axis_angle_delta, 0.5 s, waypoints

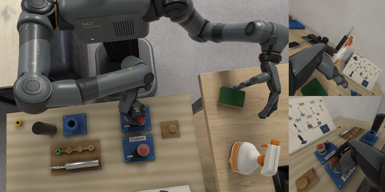R 433 61 78, 52 41 -75, 51 -85 -11, 14, tips 17 25 123, 25 66 125, 6 45 64, -14 43 56. L 444 426 286, 53 -79 -33, -83 -55 0, 96, tips 17 13 122, 29 -106 124, 6 -107 125, -18 -107 121. Camera 539 76 1013, -20 2 -98, 12 99 0

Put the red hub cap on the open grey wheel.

right position: 0.0 0.1 -0.7; gripper: 0.0; thumb: 0.2 0.9 -0.2; index: 0.0 -0.8 -0.2; middle: 0.0 0.0 0.0; ring: 0.0 0.0 0.1
left position: 0.0 0.0 0.0
